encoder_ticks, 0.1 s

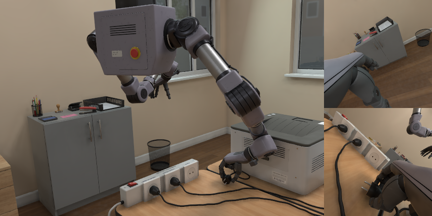R joints -36 43 95 101 -64 -114, 137 -339 29, 4 27 -96, 5 96 27, 29, tips 15 21 125, 22 68 126, 5 63 126, -11 40 66, -27 38 59. L joints 29 -8 95 134 108 -116, 571 227 279, 7 -1 -100, -15 -99 0, 96, tips 15 12 123, 26 -105 124, 5 -106 125, -16 -106 122, -40 -102 103. Torso joints 567. Base. Camera -1029 -711 610, 84 50 -21, 50 -87 -5
1633,2541,3134,3203,1316,746,29,15,21,125,22,68,126,5,63,126,-11,40,66,-27,38,59,2377,1962,3132,3572,3282,734,96,15,12,123,26,-105,124,5,-106,125,-16,-106,122,-40,-102,103,567,0,0,2048

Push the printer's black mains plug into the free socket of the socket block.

1607,2574,3170,3227,1341,760,11,17,49,117,21,55,122,5,52,120,-11,40,63,-27,38,58,2377,1961,3132,3572,3282,734,96,15,12,123,26,-105,124,5,-106,125,-16,-106,122,-40,-102,103,567,0,0,2048
